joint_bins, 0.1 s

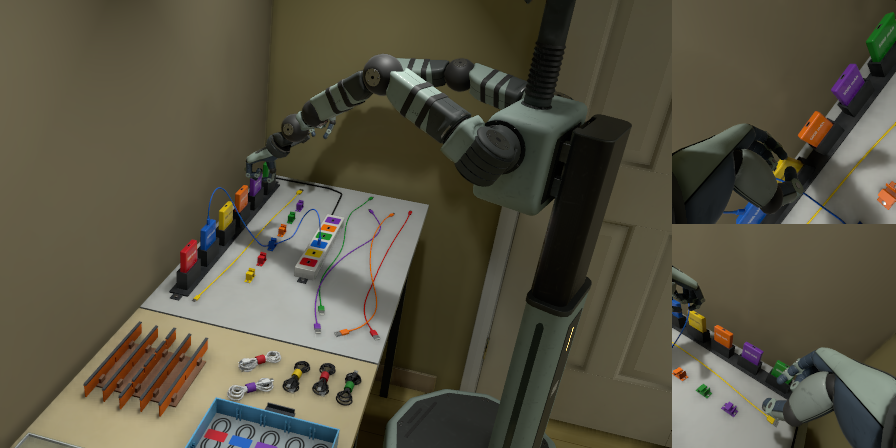R joints 97 15 64 42 28 -32 -49, 695 -73 219, -16 43 -89, 94 35 0, 13, tips 13 21 104, 13 57 105, 5 37 62, -8 34 56. L joints 117 -3 -1 72 9 -10 14, 672 224 163, -2 0 -100, -96 -27 1, 5, tips 15 -26 90, 15 -53 92, 5 -36 62, -8 -34 56. Torso joints 770. Base. Camera -409 1541 945, 47 -75 -46, -82 -57 10

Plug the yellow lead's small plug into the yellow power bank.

128 128 128 128 128 128 128 41 128 128 128 128 128 128 128 128 128 128 128 128 119 128 128 123 128 132 129 17 128 128 128 128 128 128 128 128 128 128 128 128 128 128 128 128
